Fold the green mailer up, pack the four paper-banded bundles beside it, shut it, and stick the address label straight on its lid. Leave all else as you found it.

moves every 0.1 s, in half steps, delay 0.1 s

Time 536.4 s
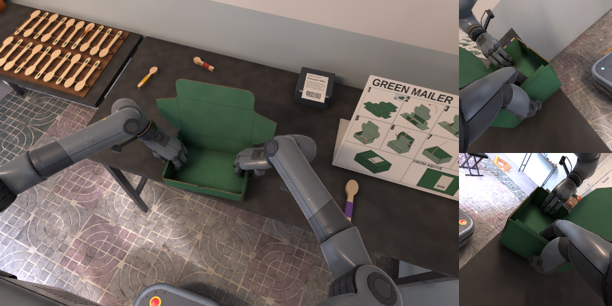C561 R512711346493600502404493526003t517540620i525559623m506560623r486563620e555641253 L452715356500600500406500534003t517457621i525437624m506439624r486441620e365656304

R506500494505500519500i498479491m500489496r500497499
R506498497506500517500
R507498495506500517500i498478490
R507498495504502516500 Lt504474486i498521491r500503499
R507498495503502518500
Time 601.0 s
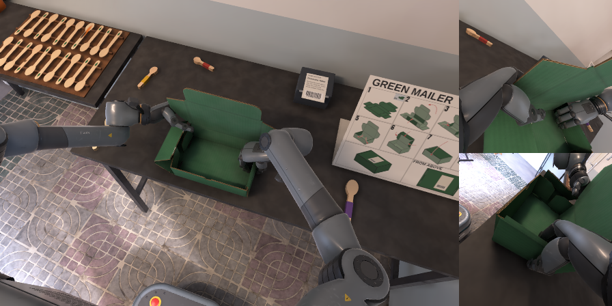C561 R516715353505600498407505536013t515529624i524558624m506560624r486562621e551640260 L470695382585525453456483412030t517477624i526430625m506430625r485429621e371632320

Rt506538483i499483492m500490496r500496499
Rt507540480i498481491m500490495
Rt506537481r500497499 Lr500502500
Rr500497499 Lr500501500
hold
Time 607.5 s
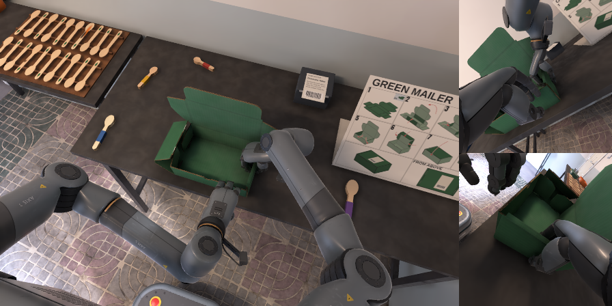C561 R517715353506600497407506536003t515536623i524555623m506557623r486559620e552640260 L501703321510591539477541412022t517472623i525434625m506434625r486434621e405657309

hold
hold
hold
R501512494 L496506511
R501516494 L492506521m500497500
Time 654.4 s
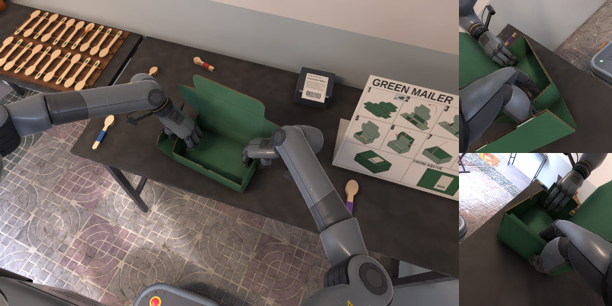C561 R518711354495600498407496536003t516538622i525558623m506557624r487555621e555645259 L460709372494600503409493540038t517481624i526426625m506426625r485426621e378626326

hold
hold
L505498503t500493499i500504500m500505500r500505500
L511498509
L510498506t500494500i500504500m500505500
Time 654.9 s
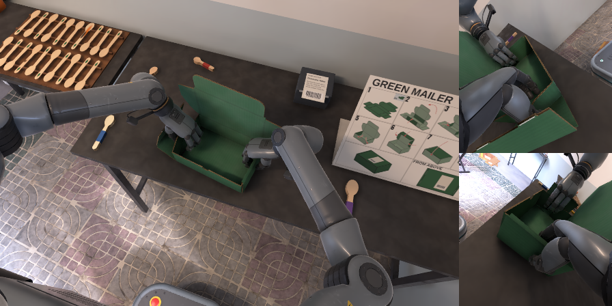C561 R518711354495600498407496536003t516538622i525558623m506557624r487555621e555645258 L460709374494600503409493540033t517478624i526428625m506429625r485428621e378626326

Lt500496500i500504500m500505500r500504500
L498498496t500497500i500504500m500505500r500504500
Lt500496500i500504500m500505500r500504500
Ri499482491m500491496r500494497 Lt500496500i500504500m500505500r500504500
Lt500496500i500504500m500505500r500504500
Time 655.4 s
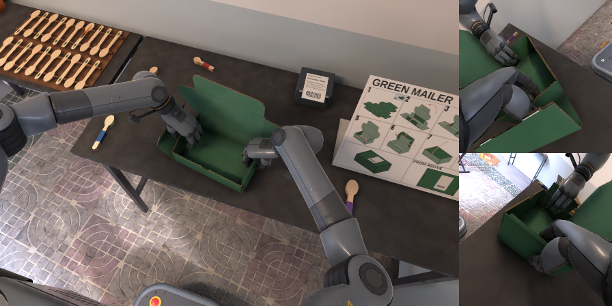C561 R518711354495600498407496536003t516538622i525558623m506557624r487555621e555645258 L461709374494600503409493540020t517471624i525434625m506436625r486434621e380627326

Lt500496500i500504500m500505500r500504500
Lt500496500i500505500m500505500r500504500
Lt500495500i500505500m500505500r500504500
Lt500495500i500505500m500505500r500504500
Lt500495500i500505500m500505500r500505500
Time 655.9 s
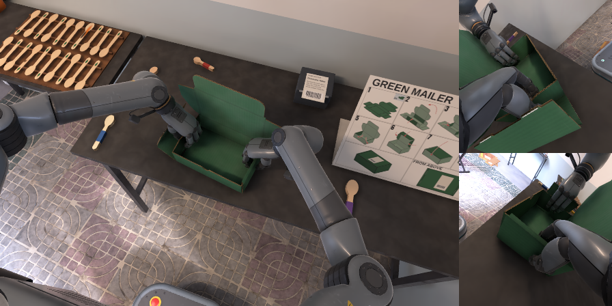C561 R518711354495600498407496536003t516538622i525558623m506557624r487555621e555645258 L461709374494600503409493540006t517465624i525441625m506444625r486441621e380627326

Lt500495500i500505500m500504500r500505500
Lt500500499i500505500m500501500r500505500
Lt501492497i500503498m500503498r501507500
L499500497500498500500t503477491i499510495m500507496r500503499
L499502497497498501500t505464482i499516491m500511494r500505498
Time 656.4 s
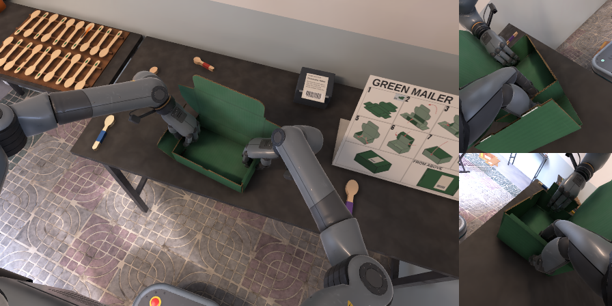C561 R518711354495600498407496536003t516538622i525558623m506557624r487555621e555645258 L461709374494600503409493540000t517463623i524447624m506447625r487447622e380627326

L498504499496500502500t506463480i499518491m500513493r500506497
L498506499495500504500m500514492r500505498
L499506502495498504500
L499508502495498504500
Rt505529486r501493497 L497510501495500504500
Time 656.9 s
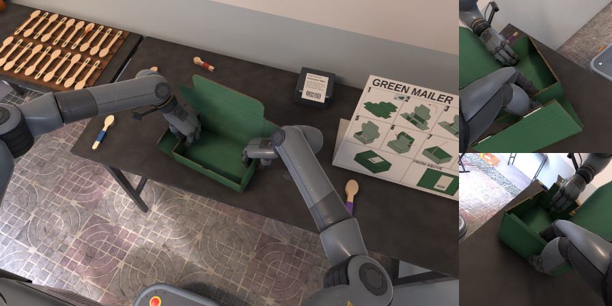C561 R518711354495600498407496536003t516538622i525558623m506557624r487555621e555645259 L462709375492600498409493540000t516460623i524448623m506446625r487449620e383628327

hold
L499510495
hold
hold
L500512493499500502500
L501514494
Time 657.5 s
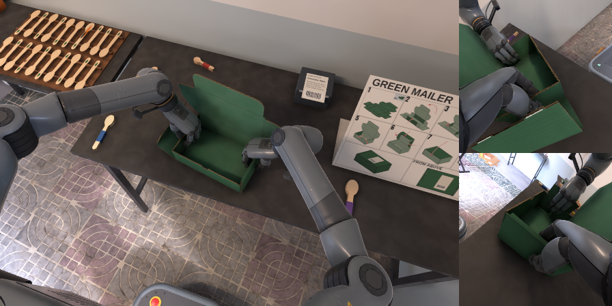C561 R517711354495600498407496537003t516538622i525558623m506557624r487555621e555646259 L462710375491600497409493540000t516460623i524448623m506446625r487448620e385629327

L502514492496502502500
L502514492
L503514490498502503500
L503514488498502503500
hold
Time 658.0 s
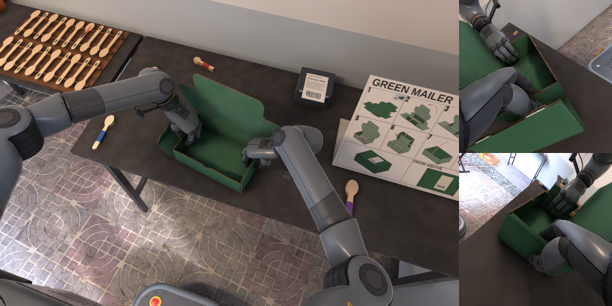C561 R517711354495600498407496537003t517538622i525558623m506557624r487555621e555646259 L462711376490599495409493540000t516460623i524448623m506446625r487448620e388630327

hold
R501504498497500494500
R501506498492500486500
R498506499491500483500
R498506499492500482500
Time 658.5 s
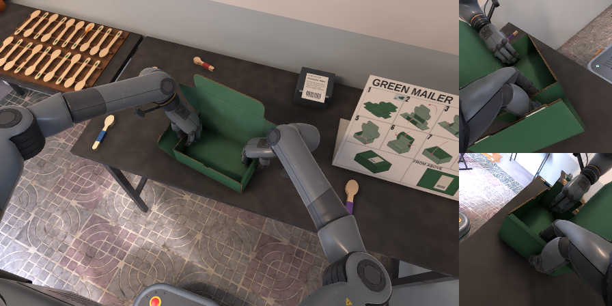C561 R517711354501600495407503536003t517538622i525558623m506557624r487554620e554645260 L462711376490599494409493540000t516460623i524448623m506446625r487449620e388630327

R499508497492500482500
R501510498490500481500
R501512498489500482500 Lt508465481m500516492
R501512498491500483500
R502512497495502488500
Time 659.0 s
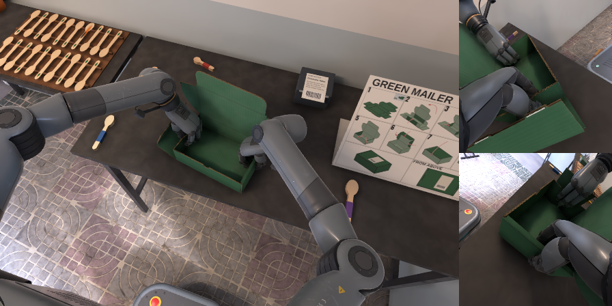C561 R517712354516598487409520535003t517537623i524557622m506556623r487553620e551642265 L462711376490599495409493541000t515460623i524448623m506446625r487450620e388630327

hold
R505512496t503531484m500493497
R505512496498500499500
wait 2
L498508487
L498504487
R502514497495500493500 L497500489t509465481m500516491
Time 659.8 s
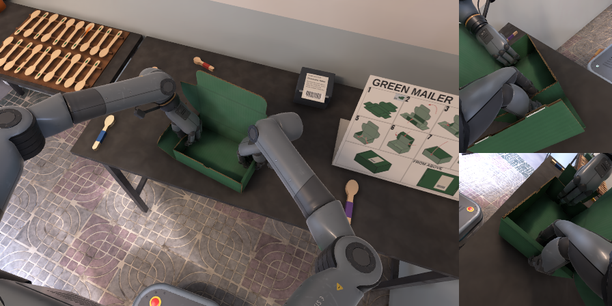C561 R517712354519597486409523535004t516536622i524556622m506556623r487553620e550642266 L462711376490599494409493541000t516460623i524448623m506446625r487450620e388630327

R502516497490500485500 L498498492
R502518497490502481500 L500498493
R502518497490502481500t504533484i499486494m500494498r500496498
R502520497489500482500
R502520497489500482500 L500498496
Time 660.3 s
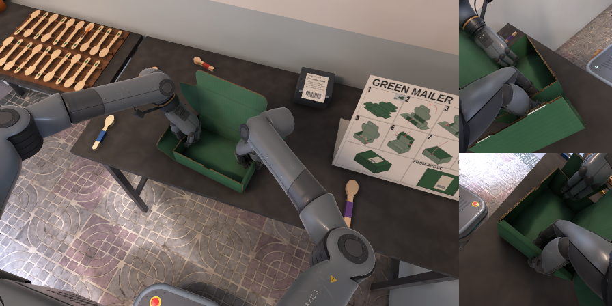C561 R517712355529594481412534534005t516534623i524555621m506556623r487552619e547640270 L462711375489599494409493541000t517460623i524447624m506446625r487451620e387630327

R501520494491500483500t506536482m500491496r500499500
hold
hold
R498516487499498502500e469508521
R501512487505496515500e484512507
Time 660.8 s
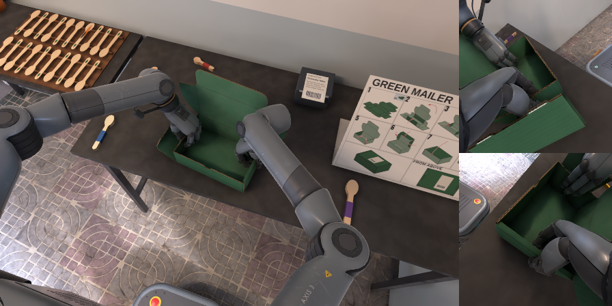C561 R517712355532592479414538534006t516535622i524556622m506558623r487555620e546640272 L462711375489599494409493541000t517460623i524447624m506446625r487451620e387630327

R501508487507498520500e489514503 L500500496
R505506487509500524500
R504502489510500527500
R506500490511500525500 L503502490i499517491m500516491r500502499
R504502493509500517500t505532483i499483493r500496498
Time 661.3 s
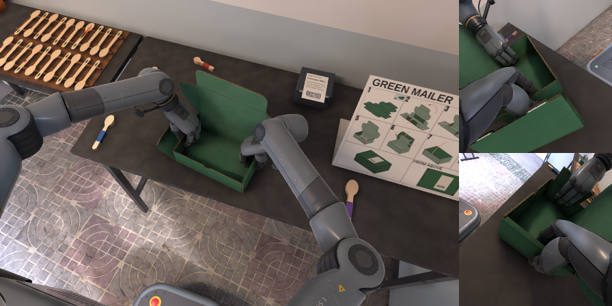C561 R517712355509599489407512536003t517537622i524557623m506557624r487555620e553643263 L461711375489599494409493540000t517460623i524447624m506447625r487452619e387630327

hold
hold
L501500491500500500500
hold
hold
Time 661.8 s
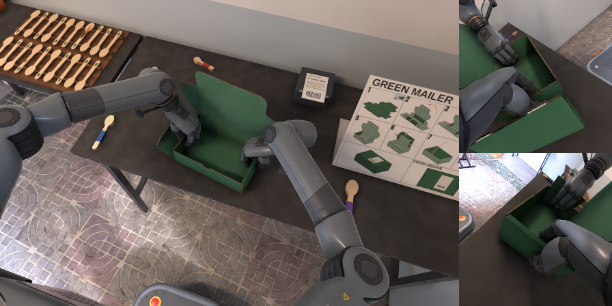C561 R518712354504600492407506536003t517538622i525558623m506557624r487555620e553644262 L462711375489599494409493540000t517460623i524447623m506446625r487453619e387630327

hold
R496502495500498500500 L495502488502498501500
R491502492500494500500 L485502478502492501500
R484502488500492500500t505531485i498481492m500490495 L479502469502490501500
R480502486501490498500 L477502468500490500500
R482502487501490498500 L479502469500490500500e497502498
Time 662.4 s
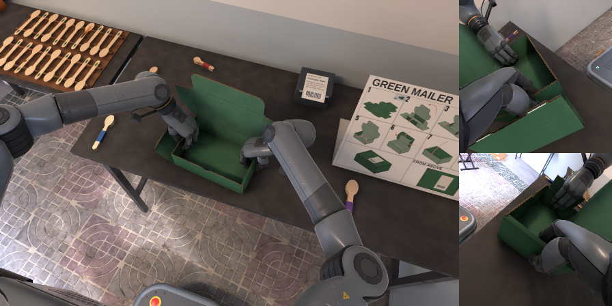C561 R516712354504600492406506533003t516538622i525558623m506557624r487555620e553644262 L459711372489599494407492537000t517460623i524447623m506446625r487453619e381628326

R484502488500490500500 L479502469500488500500
R484502488500490500500 L480504470500488500500
R484502488500490500500 L479504469500490500500
R487502490502492501500 L483504474502492501500
R492502493
